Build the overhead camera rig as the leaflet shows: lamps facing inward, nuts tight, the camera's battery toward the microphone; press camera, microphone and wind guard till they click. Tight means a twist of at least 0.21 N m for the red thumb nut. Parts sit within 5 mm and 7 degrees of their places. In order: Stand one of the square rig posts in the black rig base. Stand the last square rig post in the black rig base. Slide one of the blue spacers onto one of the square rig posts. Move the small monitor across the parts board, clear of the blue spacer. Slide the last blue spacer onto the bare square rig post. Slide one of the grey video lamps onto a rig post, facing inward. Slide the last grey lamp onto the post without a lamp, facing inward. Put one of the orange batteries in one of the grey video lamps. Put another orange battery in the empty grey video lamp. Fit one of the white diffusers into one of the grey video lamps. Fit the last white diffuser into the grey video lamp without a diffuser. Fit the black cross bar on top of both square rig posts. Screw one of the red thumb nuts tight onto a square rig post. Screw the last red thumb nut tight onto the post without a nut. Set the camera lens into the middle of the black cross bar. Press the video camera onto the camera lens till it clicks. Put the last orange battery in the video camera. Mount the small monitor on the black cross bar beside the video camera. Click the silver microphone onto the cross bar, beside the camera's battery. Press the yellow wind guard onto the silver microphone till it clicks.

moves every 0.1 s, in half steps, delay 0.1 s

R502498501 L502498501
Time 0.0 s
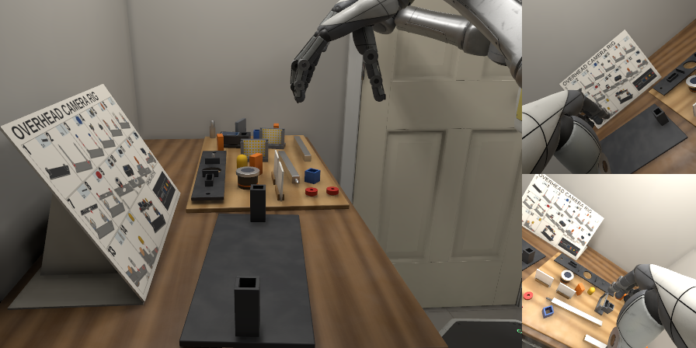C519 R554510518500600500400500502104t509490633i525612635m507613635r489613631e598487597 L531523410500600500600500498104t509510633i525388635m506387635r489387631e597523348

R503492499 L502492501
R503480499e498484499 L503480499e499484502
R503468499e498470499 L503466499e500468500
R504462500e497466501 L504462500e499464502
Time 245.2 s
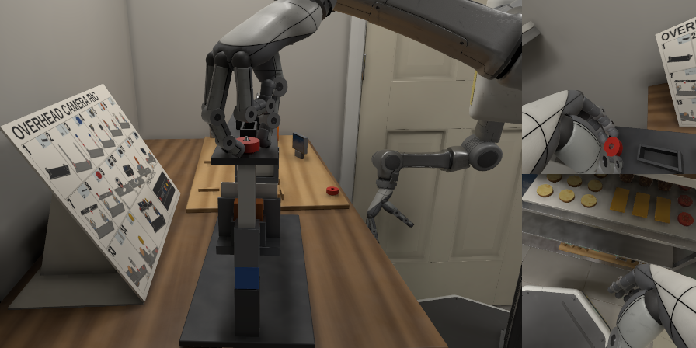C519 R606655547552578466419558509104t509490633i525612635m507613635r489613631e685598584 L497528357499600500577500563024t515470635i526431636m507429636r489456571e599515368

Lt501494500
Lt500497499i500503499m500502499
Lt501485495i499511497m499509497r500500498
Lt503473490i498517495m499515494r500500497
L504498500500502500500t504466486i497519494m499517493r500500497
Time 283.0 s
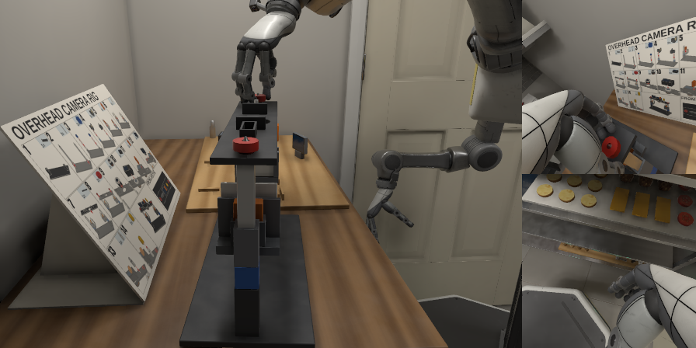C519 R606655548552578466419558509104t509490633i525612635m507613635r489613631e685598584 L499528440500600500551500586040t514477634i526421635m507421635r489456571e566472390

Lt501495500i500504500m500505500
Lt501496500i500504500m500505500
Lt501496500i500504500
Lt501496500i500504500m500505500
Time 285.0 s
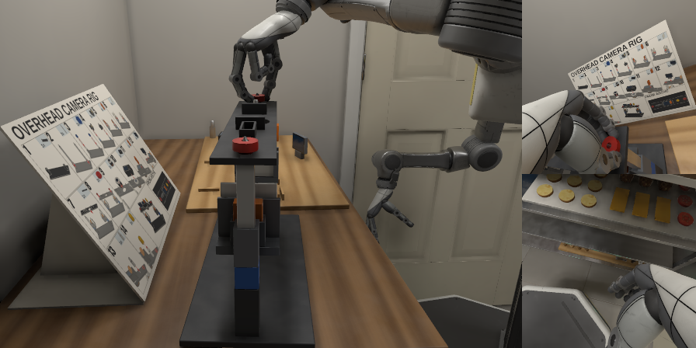C519 R606655548552578466419558509104t509490633i525612635m507613635r489613631e685598584 L499528440501600500592500538018t516465634i526433635m507429635r489455561e573500378

L503496499502566501500t503468486r500498499
L501496498502564501500t503468486
L501496498501552503500t503468486
L501496498501540503500t503468486
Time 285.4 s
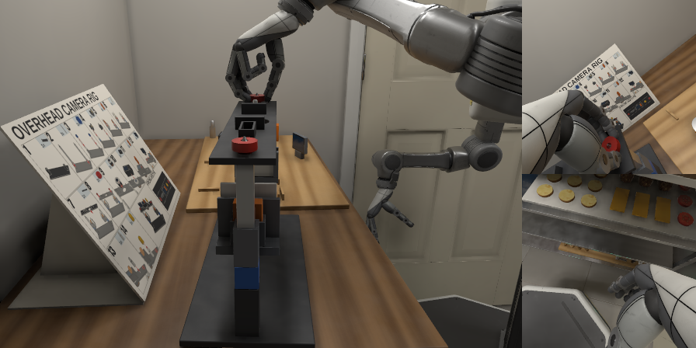C519 R606655547552578466419558509104t509490633i525612635m507613635r489613631e685598584 L499528440500600500600500494018t516465634i526433635m507429635r489453560e579512376

L502498501500488500500t503468486
Lt502468486
Lt502468486m499517493
Lt502468486
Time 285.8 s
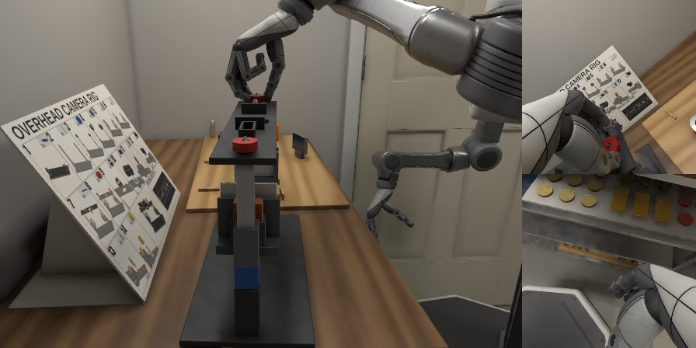C519 R606655547552578466419558509104t509490633i525612635m507613635r489613631e685598584 L499528440501600500600499499018t516465634i526433635m507429635r489453560e578511376

Lt502468486
Lt502468486
Lt501480493i498509497m499510496
L502498501500502500500t500497499i500502499m500502499
L503498502500504500500t500501500i500499500m500499500
L503498502500504500500
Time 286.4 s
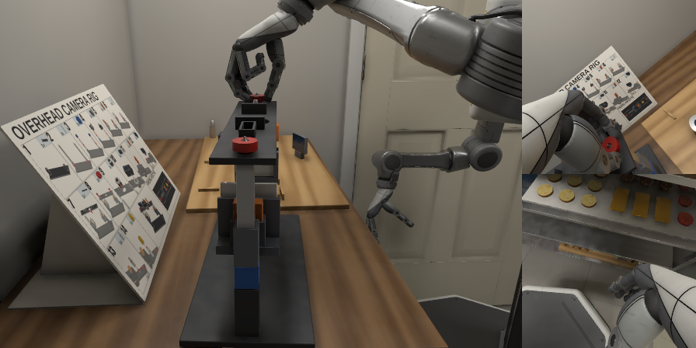C519 R606655547552578466419558509104t509490633i525612635m507613635r489613631e685598584 L499528440501600500600499497021t516468634i526432635m507428635r489453560e578511376

L503498502i500499500m500499500
L503498502499502502500t500500499i500499500m500499500
Lt500503500i500496500m500496500
Lt498509500i500492500m500493500r500502504
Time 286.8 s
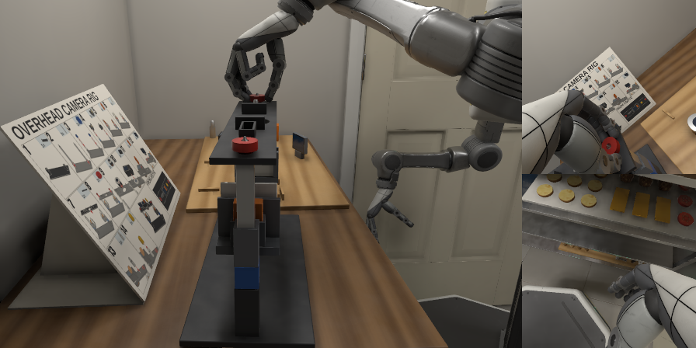C519 R606655547552578466419558509104t509490633i525612635m507613635r489613631e685598584 L499528440500600500600500496024t515469634i526431635m507426635r489453560e578511376

Lt498513500i500490500m500492500r500501505
Lt498512500i499493501r500501506
Lt499509500r500501506
L502498501500498500500t500500501
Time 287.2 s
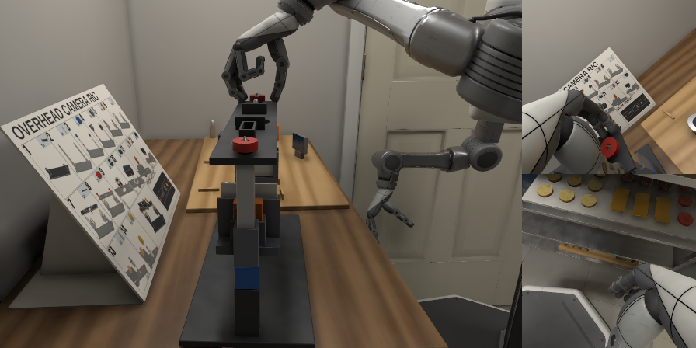C519 R606655547552578466419558509104t509490633i525612635m507613635r489613631e685598584 L499528440500600500600500496046t513482634i526421635m507418635r489455567e578511376

L503498499500494500500t501497500i500499500m499501500r500502504
L503498499500492500500t501495500m499502500r500501502
L503498499500494500500
L501498498t500500501m500499500
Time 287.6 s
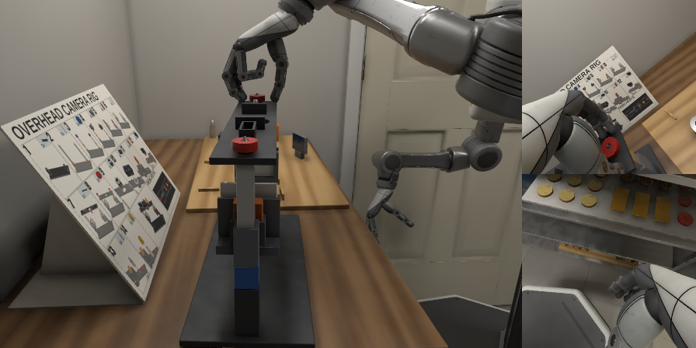C519 R606655547552578466419558509104t509490633i525612635m507613635r489613631e685598584 L499528440500600500600500500042t514479634i526421635m507420635r489457571e578511376

L503498499500506500500t500499500m500500501
L503498499500510500500m500501500
Lm500501500
hold
